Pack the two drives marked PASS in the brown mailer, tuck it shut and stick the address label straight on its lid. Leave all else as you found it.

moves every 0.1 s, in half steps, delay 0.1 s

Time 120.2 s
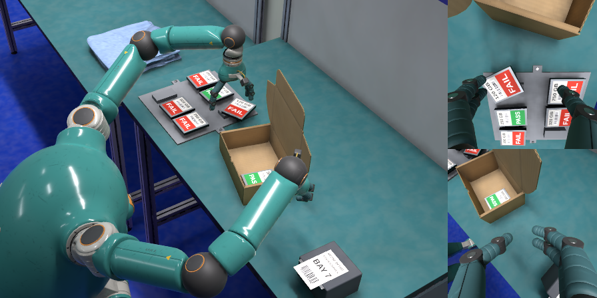C543 R548791524512583554597500478032t500475646i512524647m488524647e495764438 L510809646500600500413500451118t500568645i512433646m488433646e441772663

L469516603500492500500
L469518603500492500500
L472516598502490500500
L478512576502492500500
L485508551500496500500
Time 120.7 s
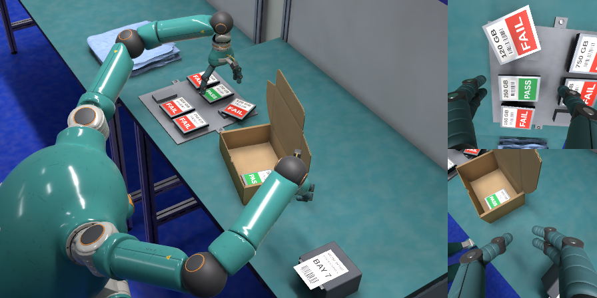C543 R548791524512583554597500478032t500475646i512524647m488524647e495764438 L503813670500600500417500444118t500568645i512433646m488433646e432775667

L491506527500498500500
L497502514
L499500506
hold
hold
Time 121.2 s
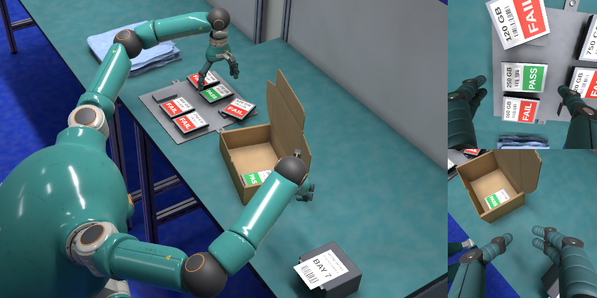C543 R548791524512583554597500478032t500475646i512524647m488524647e495764438 L501814676500600500418500443118t500568645i512433646m488433646e430776668

L498516498
L498532500
L498544500
L498546500
L498540500
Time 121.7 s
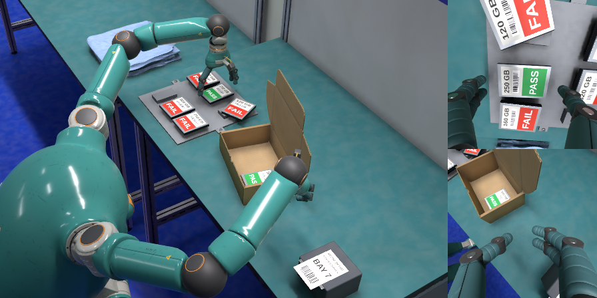C543 R548791524512583554597500478032t500475646i512524647m488524647e495764438 L501822676500600500418500443118t500568645i512433646m488433646e428778669

L500532502t500495500i500505500m500505500
L500520500t500487500i500513500m500513500
L500508500m500513500
L500502500t500491500i500512500m500512500
Lt500502501i500501501m500501501
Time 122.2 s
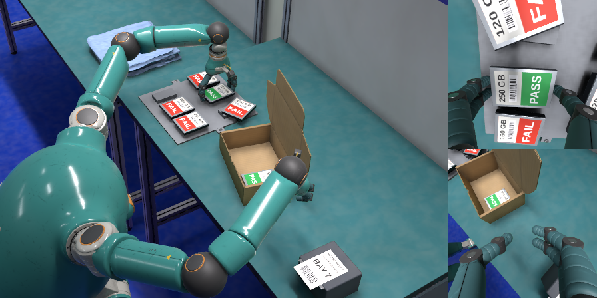C543 R548791524512583554597500478032t500475646i512524647m488524647e495764438 L501827676500600500418500443097t500558645i512444646m488444646e427779670

L500502500t500494502i500507501m500507501
Lt500482502i500514501m500514501
Lt500475501i500519501m500519501
hold
L500498500t500472498i500523499m500523499
L500482500
